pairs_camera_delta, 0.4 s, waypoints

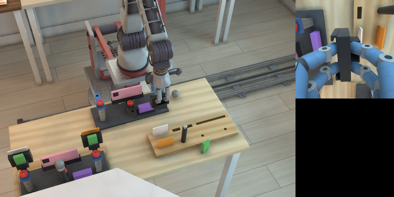R 52 -8 1488, 1 67 74, 32 70 -64, 12, tips 18 -15 146, 18 14 146, -18 15 146, -18 -14 146. Base. Camera 1311, 0 -67 -74

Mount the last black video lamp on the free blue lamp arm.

position x=-144 y=-30 z=+35 rotation rx=+0.1 ry=+0.3 rz=+0.4 grip=-12 thumb thumb_x=+0 thumb_y=+14 thumb_z=-6 index index_x=+0 index_y=-21 index_z=-10 middle middle_x=+0 middle_y=-21 middle_z=-10 ring ring_x=+0 ring_y=+22 ring_z=-10 | base forward=+0 left=+0 turn_left=+0.0
